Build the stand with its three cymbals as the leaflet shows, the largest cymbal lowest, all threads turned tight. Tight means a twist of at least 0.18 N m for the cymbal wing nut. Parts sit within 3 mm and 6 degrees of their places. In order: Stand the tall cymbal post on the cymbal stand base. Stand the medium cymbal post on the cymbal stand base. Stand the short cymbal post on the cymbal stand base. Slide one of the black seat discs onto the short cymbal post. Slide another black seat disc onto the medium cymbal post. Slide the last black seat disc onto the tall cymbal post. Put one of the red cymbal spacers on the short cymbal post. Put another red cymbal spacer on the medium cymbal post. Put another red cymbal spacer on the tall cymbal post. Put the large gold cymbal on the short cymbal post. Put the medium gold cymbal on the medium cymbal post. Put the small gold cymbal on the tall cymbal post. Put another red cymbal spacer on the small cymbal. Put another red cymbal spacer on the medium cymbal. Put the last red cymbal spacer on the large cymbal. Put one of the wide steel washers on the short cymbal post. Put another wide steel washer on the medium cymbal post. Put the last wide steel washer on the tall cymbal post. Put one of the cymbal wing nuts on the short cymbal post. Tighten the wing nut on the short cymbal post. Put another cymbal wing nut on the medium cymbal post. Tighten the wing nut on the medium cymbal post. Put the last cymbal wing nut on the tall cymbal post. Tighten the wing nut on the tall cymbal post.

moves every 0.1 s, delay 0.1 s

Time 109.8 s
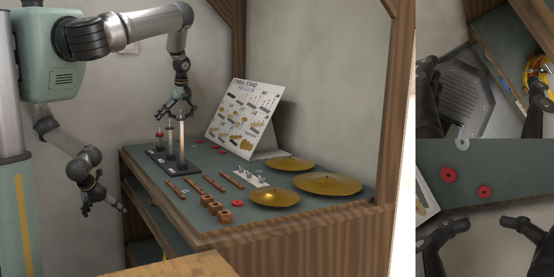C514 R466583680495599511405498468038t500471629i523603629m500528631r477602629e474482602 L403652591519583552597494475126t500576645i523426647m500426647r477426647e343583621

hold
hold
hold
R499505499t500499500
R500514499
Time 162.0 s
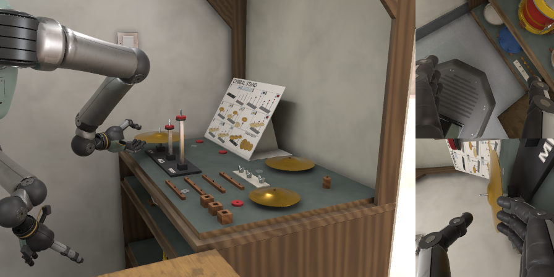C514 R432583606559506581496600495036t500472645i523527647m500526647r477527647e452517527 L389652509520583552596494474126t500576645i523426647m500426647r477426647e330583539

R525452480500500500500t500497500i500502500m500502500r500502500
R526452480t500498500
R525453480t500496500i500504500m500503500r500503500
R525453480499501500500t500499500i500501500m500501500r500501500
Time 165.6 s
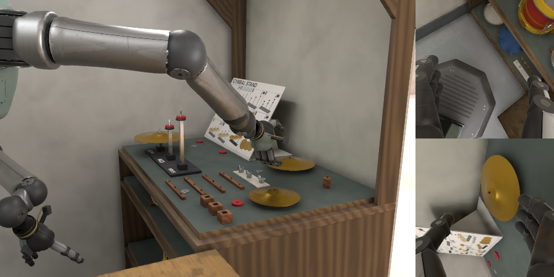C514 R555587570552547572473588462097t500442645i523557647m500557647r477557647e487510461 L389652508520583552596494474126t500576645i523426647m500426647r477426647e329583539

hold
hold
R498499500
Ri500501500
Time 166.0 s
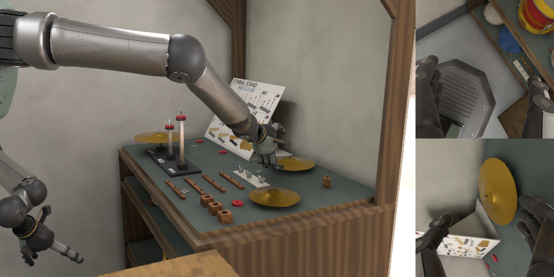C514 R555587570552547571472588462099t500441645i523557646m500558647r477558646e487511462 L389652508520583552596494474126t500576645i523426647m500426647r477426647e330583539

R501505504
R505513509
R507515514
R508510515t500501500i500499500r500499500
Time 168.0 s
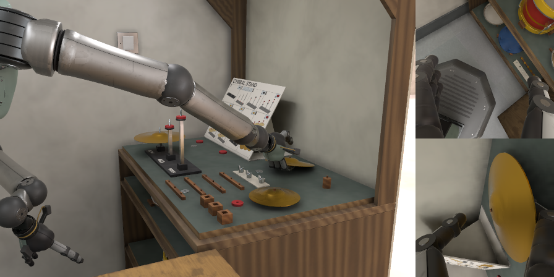C514 R565594584554539575477592469064t500462645i523542647m500544646r477542647e479527484 L389652508520583552596494474126t500576645i523426647m500426647r477426647e330583539

R498497500503500498500i500499500
R498497499503500497500t500504500i500495500m500494500r500495500
R498497498503500497500
R497497498503500498500r500495500
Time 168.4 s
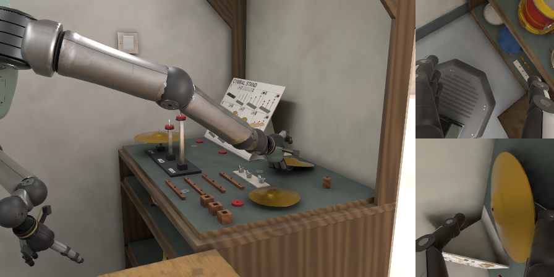C514 R565594584555534576480594472059t500463645i523539647m500540646r477539647e478529483 L389652508520583552596494474126t500576645i523426647m500426647r477426647e330583539

R497498498503500498500t500504500i500495500m500495500r500495500
R497498498503500498500t500505499i500495499m500495500r500495499
R497497498503500497500t500506499i500494499m500495500r500494499
R497497498503500497500t500507499i500494499m500495500r500493499
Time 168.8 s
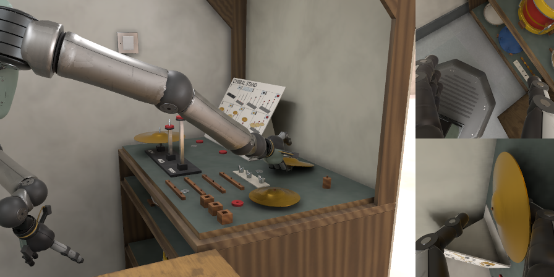C514 R565594583556529577483596477049t500468644i523535646m500535646r477535647e478531482 L389652509520583552596494474126t500576645i523426647m500426647r477426647e330583539

R497497498503500497500t500507499i500493499m500495499r500493499
R497497498503500498500t500507499i500493499m500494499r500493499
R497497498503500498500t500507498i500493499m500494499r500492499
R497497498503500497500t500507499i500493500m500494500r500492500
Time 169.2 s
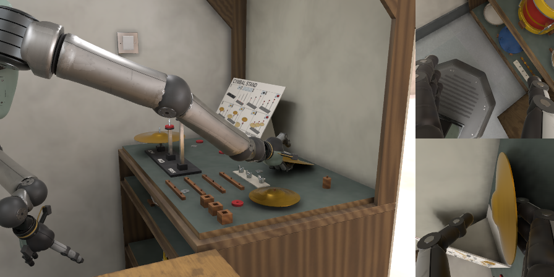C514 R564594583557524579486597481035t500475643i523529646m500529646r477529646e477533482 L389652508520583552596494474126t500576645i523426647m500426647r477426647e330583539

R497497498503500497500t500507499i500493500m500495500r500492500
R497497498504500497500t500507499i500493499m500495500r500493499
R497496499504500498500t500508498i500492498m500494499r500492498
R496498499503500498500t500507498i500492498m500494499r500492498
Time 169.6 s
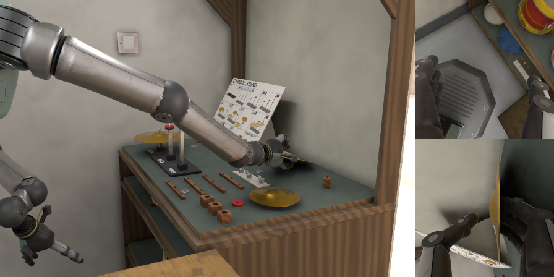C514 R564593582558518580489598486021t500483642i523523645m500522645r477523646e475537483 L389652508520583552596494474126t500576645i523426647m500426647r477426647e330583539

R497496498503500497500t500507498i500493499m500495499r500492498
R497496498503500497500t500505499m500496500r500494499
R498497499503500498500t500507498i500493499m500495499r500492498
Rt500507498i500493499m500494499r500492499
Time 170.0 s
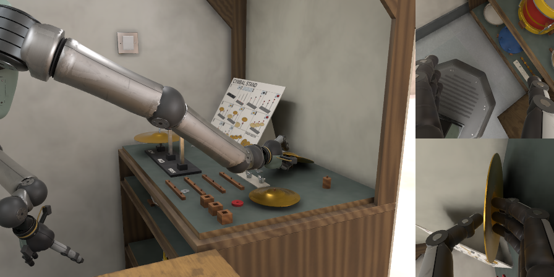C514 R564593582558512580493599490009t500490640i523517645m500517645r477517645e473541484 L389652508520583552596494474126t500576645i523426647m500426647r477426647e330583539

Rt500507498i500493499m500494499r500492499
Rt500506499i500494499m500495499r500493499
Rt500506498i500494498m500495499r500493498
Rt500506498i500493498
Rt500509496i500491497m500493498r500491497
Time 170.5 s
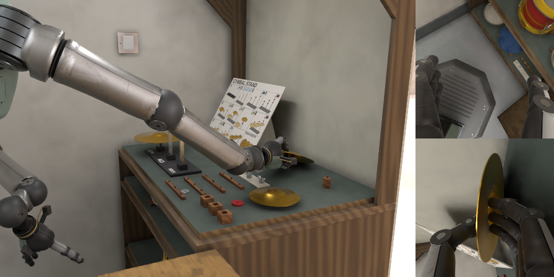C514 R564593582558512580493599490000t500495639i523513645m500512644r477513645e472541485 L389652508520583552596494474126t500576645i523426647m500426647r477426647e330583539

hold
Rt500511495i500491497m500493498r500490497
Rt500512494i500491497m500493498
Ri500490497m500492498r500490497
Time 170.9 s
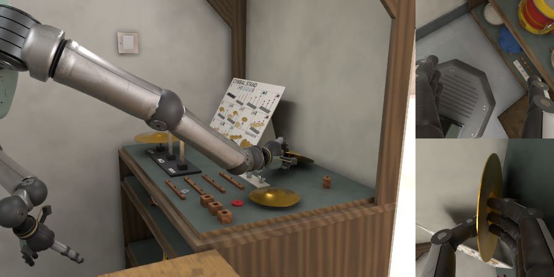C514 R564593582558512580493599490000t500495640i523512645m500511644r477512645e472541485 L389652508520583552596494474126t500576645i523426647m500426647r477426647e330583539

Rr500489496
R497496499t500512494i500489497m500491497
R496495499i500489496r500489496
R496496499
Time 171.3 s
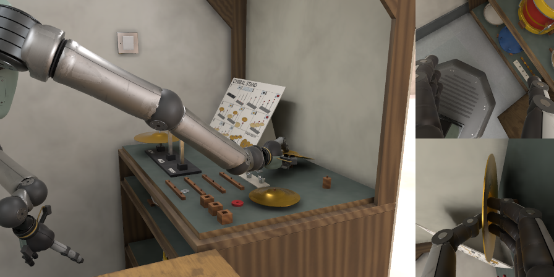C514 R564593582558512580493599490000t500495640i523511646m500511645r477511646e473540484 L389652508520583552596494474126t500576645i523426647m500426647r477426647e330583539

hold
hold
R498487499t500513493m500491497r500488495
R497477499
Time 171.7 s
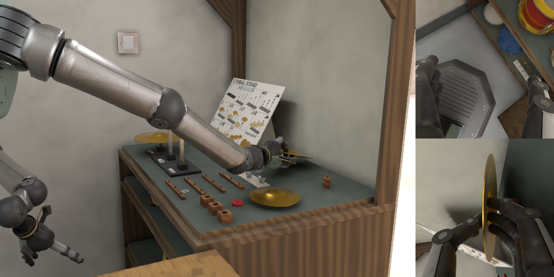C514 R563593582558512580493599490000t500495640i523511646m500510645r477511646e475538482 L389652508520583552596494474126t500576645i523426647m500426647r477426647e330583539

R496467497
R493463496
R490453494e518460471
R486450492e515460469
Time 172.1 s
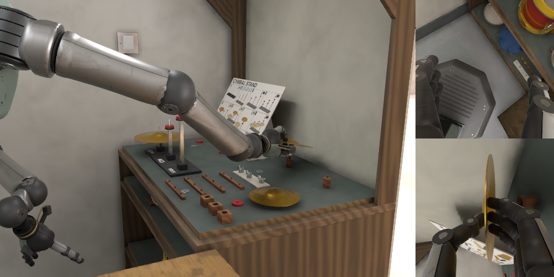C514 R562578581559512580493599490000t500496640i523511646m500510645r477511646e483523470 L389652508520583552596494474126t500576645i523426647m500426647r477426647e330583539

R485447491
R484446492
R483446493501500499500
R482446493
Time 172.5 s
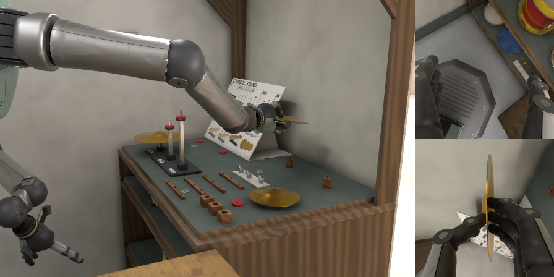C514 R556557577559512580493599490000t500496640i523511646m500510645r477511646e487509456 L389652508520583552596494474126t500576645i523426647m500426647r477426647e330583539

R480447493
R478448493e498479474
R476449494
R475451495501500500500
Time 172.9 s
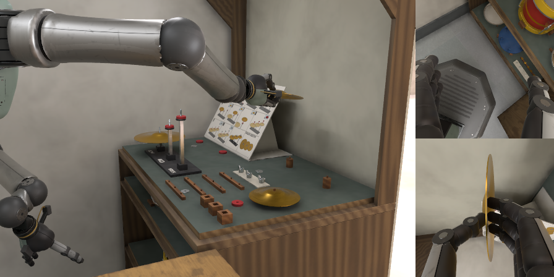C514 R547534573559511580494599491000t500496640i523511646m500510645r477511646e486500443 L389652508520583552596494474126t500576645i523426647m500426647r477426647e330582539

R473451495502500499500
R470452496
R466455497
R462458498
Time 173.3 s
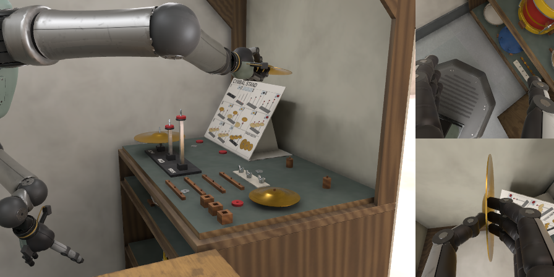C514 R535515571559510580494600492000t500496640i523511646m500510645r477511646e484496435 L389652508520583552596494474126t500576645i523426647m500426647r477426647e330582539

R458463499
R455468501501499499500e498490497
R450475503e500489503
R447483505501500500500
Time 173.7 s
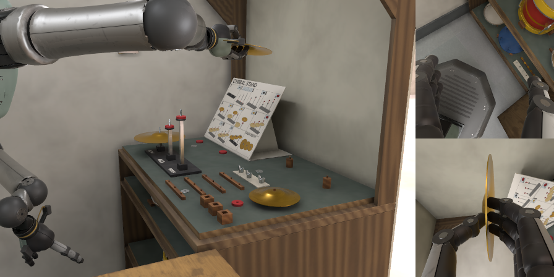C514 R517501570559509581495600493000t500496640i523511646m500510645r477511646e483492433 L389652509519583552596494474126t500576645i523426647m500426647r477426647e329583539

R445492507
R445500509501500499500
R448508511
R448514512e505491535
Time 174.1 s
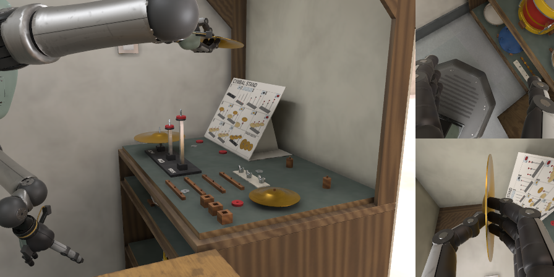C514 R495499573559508580496600494000t500496640i523511646m500510645r477511646e485489442 L389652508520583552596494474126t500576645i523426647m500426647r477426647e330583539

R452520514e505493541
R454525515e502497545
R457532516501500500500t500513493i500488495e500491546
R461535517e493478551
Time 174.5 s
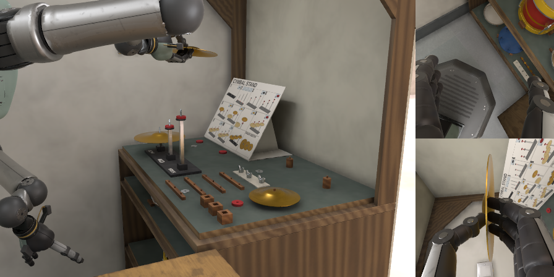C514 R475509579559507581496600494000t500496640i523511646m500510645r477511646e486486461 L389652509520583552596494474126t500576645i523426647m500426647r477426647e330583539

R466538516501500499500e487468561
R470539516e481474564
R474541516e480489560
R477545516e478503558
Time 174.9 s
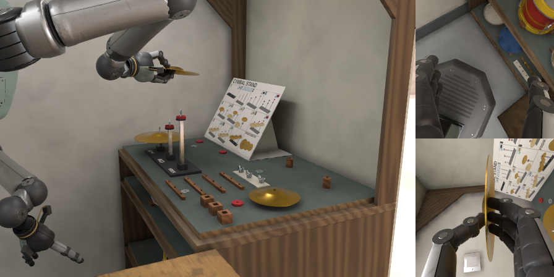C514 R461527586559506581496600495000t500496640i523511646m500510645r477511646e479476487 L389652509520583552596494474126t500576645i523426647m500426647r477426647e330583539

R480547516500500499500
R481546516
R483543515
R486537513501500500500
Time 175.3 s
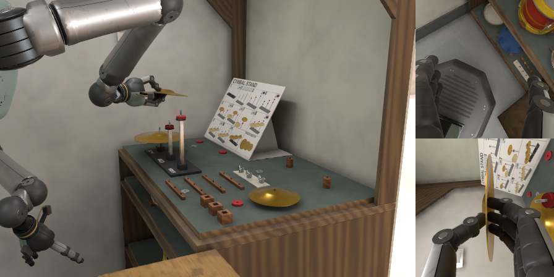C514 R453547593559506581497600495000t500496640i523511646m500510645r477511646e469483509 L389652509520583552596494474126t500576645i523426647m500426647r477426647e330583539

R492520507
R496506501
hold
hold
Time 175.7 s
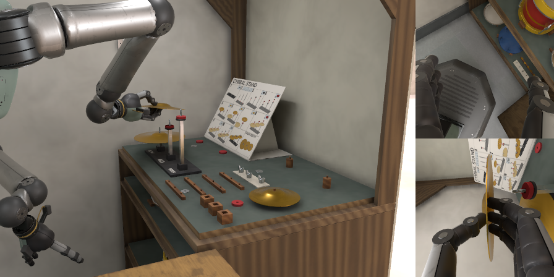C514 R451555596559505581497600496000t500496640i523511646m500510645r477511646e466487514 L389652509520583552596494474126t500576645i523426647m500426647r477426647e330583539

R499498500
hold
R499499501
R500500501
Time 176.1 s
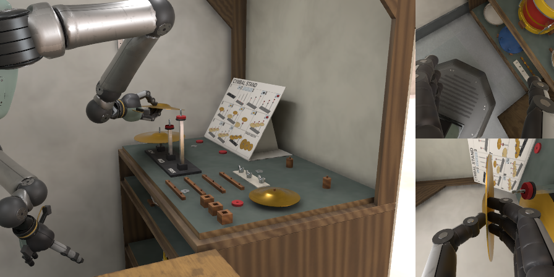C514 R451555596559505581497600496000t500496640i523511646m500510645r477511646e466487513 L389652509520583552596494474126t500576645i523426647m500426647r477426647e330583539

hold
hold
hold
R506506498
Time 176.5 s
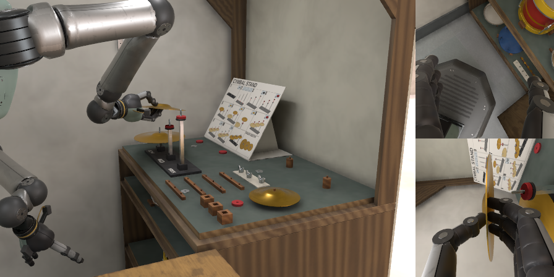C514 R451556596559505581497600496000t500496640i523511646m500510645r477511646e466487514 L389652509520583552596494474126t500576645i523426647m500426647r477426647e330583539

R512513496
R512516496500500499500
R507516497e496508508
R502516498
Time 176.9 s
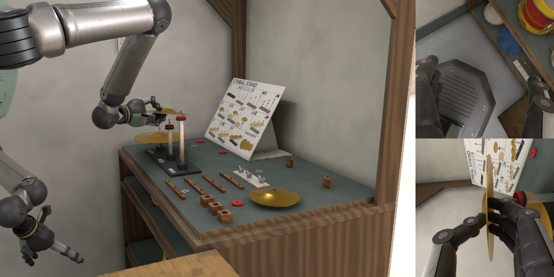C514 R456562595559505581497600496000t500496640i523511646m500510645r477511646e463487517 L389652509520583552596494474126t500576645i523426647m500426647r477426647e330583539

R500514499
R499508499
hold
hold
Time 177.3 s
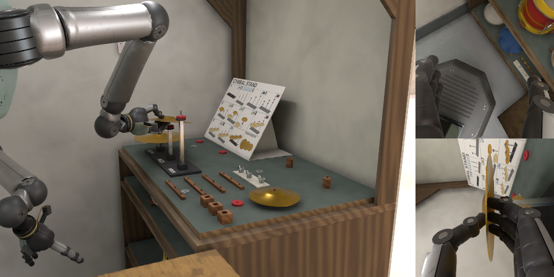C514 R456567595559505581497600496000t500496640i523511646m500510645r477511646e462490519 L389652509520583552596494474126t500576645i523426647m500426647r477426647e330583539

hold
hold
hold
R498499499
hold
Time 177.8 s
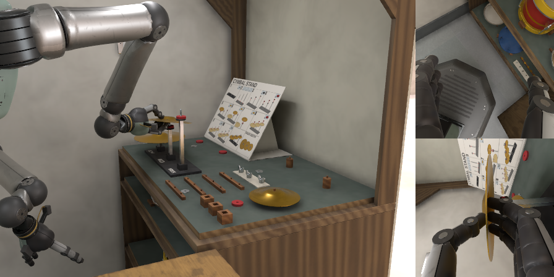C514 R456567595559505581497600496000t500496640i523511646m500510645r477511646e462490519 L389652508520583552596494474126t500576645i523426647m500426647r477426647e330583539

R499499499
hold
hold
R498501500
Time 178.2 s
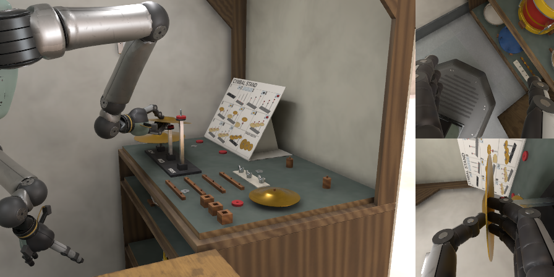C514 R456567595559505581497600496000t500496640i523511646m500510645r477511646e462490519 L389652509520583552596494474126t500576645i523426647m500426647r477426647e330583539

R498503500
R499505499
R499505499e499508502
R499505500
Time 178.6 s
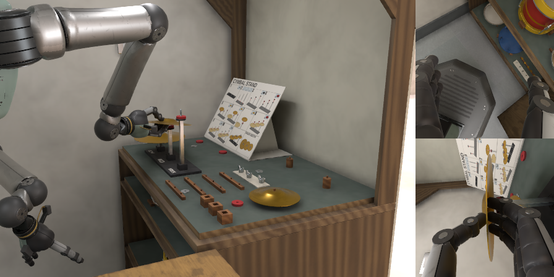C514 R456569595559505581497600496000t500496640i523511646m500510645r477511646e461492520 L389652509520583552596494474126t500576645i523426647m500426647r477426647e330583539

R499504500
hold
R498500499
hold
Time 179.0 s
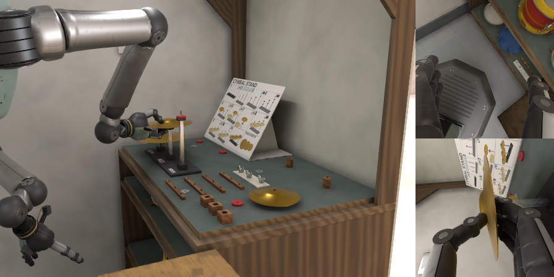C514 R456571595559505581497600496000t500496640i523510646m500510645r477511646e461493520 L389652508520583552596494474126t500576645i523426647m500426647r477426647e330583539

hold
R499492500
R499485500
R499481499
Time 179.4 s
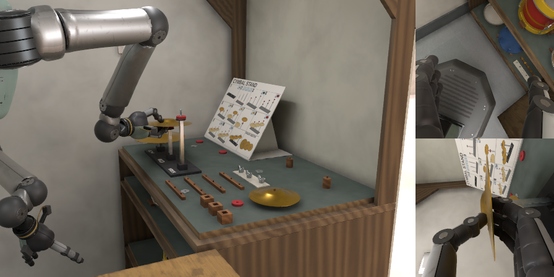C514 R456568595559505581497600496000t500496640i523511646m500510645r477511646e462491519 L389652509520583552596494474126t500576645i523426647m500426647r477426647e330583539

R498480500
R494479501
R490477502
R487479502
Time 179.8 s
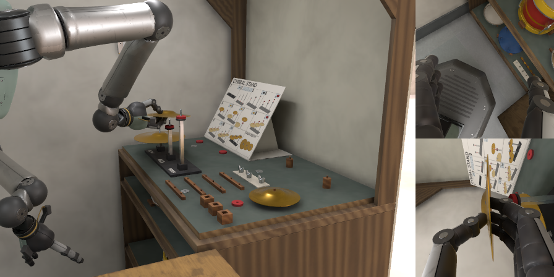C514 R454560595559505581497600495000t500496640i523511646m500510645r477511646e466489514 L389652508520583552596494474126t500576645i523426647m500426647r477426647e330583539

R486484502
R490491502
hold
R499498500
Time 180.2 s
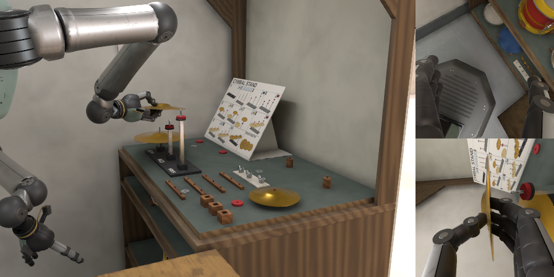C514 R451556596559505581497600495000t500496640i523511646m500510645r477511646e468491512 L389652508520583552596494474126t500576645i523426647m500426647r477426647e330583539

hold
R500500499
R505507499
R512514500
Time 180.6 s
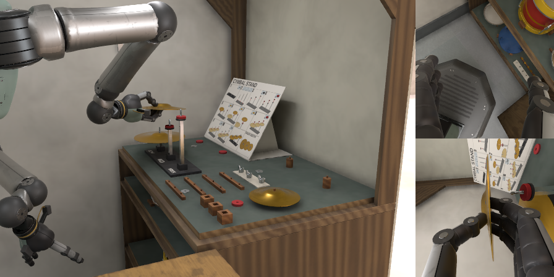C514 R452557596559505581497600496000t500496640i523511646m500510645r477511646e467490513 L389652508520583552596494474126t500576645i523426647m500426647r477426647e330583539

R512518500
R508518500
R504518499
R501516499
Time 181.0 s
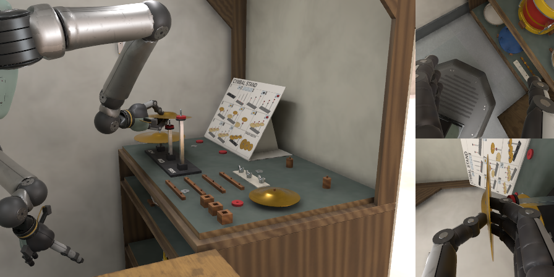C514 R457565596559505581497600496000t500496640i523511646m500510645r477511646e463490518 L389652509520583552596494474126t500576645i523426647m500426647r477426647e330583538

R499509499
hold
hold
R498501499
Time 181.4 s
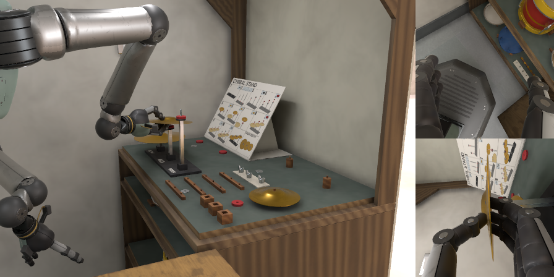C514 R457568596559505581497600496000t500496640i523511646m500510645r477511646e462491519 L389652508520583552596494474126t500576645i523426647m500426647r477426647e330583538

R498504499
R498505499
R499505499
R499505499
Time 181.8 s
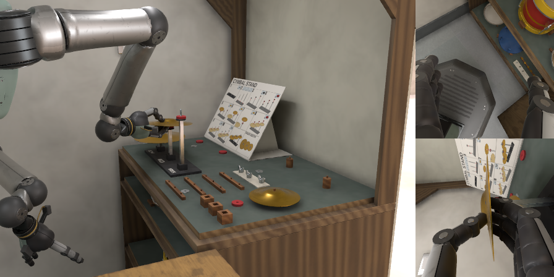C514 R457570596559505581497600496000t500496640i523510646m500510645r477511646e461493520 L389652508520583552596494474126t500576645i523426647m500426647r477426647e330583538

R499505499t500513493m500490496r500489496
R498503500
hold
Ri500490496r500487495
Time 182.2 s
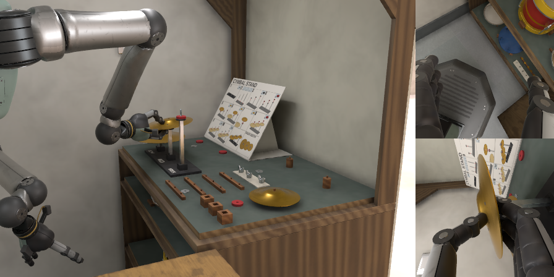C514 R457572596559504581497600496000t500496640i523509645m500510646r477511647e460494521 L389652508520583552596494474126t500576645i523426647m500426647r477426647e330583539

R499501499
R499499499
R499493499
R499486499
